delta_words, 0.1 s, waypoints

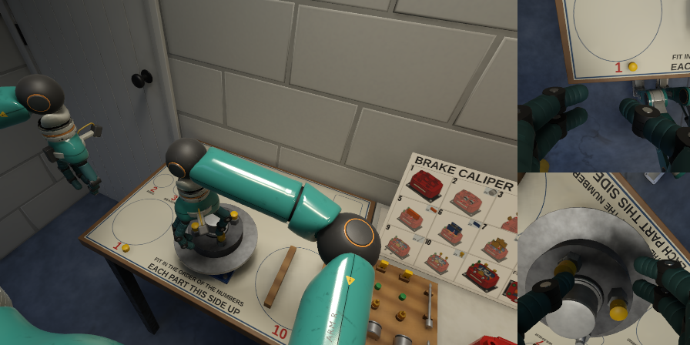R -100 555 387, 4 100 2, -93 5 -36, 51, tips 0 -34 144, 12 34 146, -12 34 147. L -388 500 483, 1 100 0, 85 -1 -53, 27, tips 0 23 145, 12 -21 146, -12 -22 147. Base. Camera 710, 3 67 74, 100 -5 0

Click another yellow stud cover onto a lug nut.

R right 1 down 10 tipnear 2 tipleft 2 open 2t500498503i500501500m500500500 L right 5 down 13 near 3 ccw 5 close 1t500500500i500500500m500500500 B501500500
